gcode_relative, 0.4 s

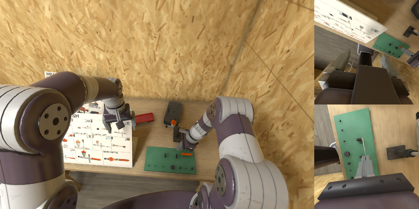R 373 -199 80, 9 35 -93, 97 -25 0, 0. L 407 73 291, 0 0 -100, 0 -100 0, 94. Base. Camera 20 -14 814, 68 -12 -72, -17 -99 0

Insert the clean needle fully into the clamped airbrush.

T1 G91 G1 X19.3 Y-83.8 Z19.7 A0.0 B0.0 C0.0 S0.0
T2 G91 G1 X0.5 Y-0.5 Z-0.1
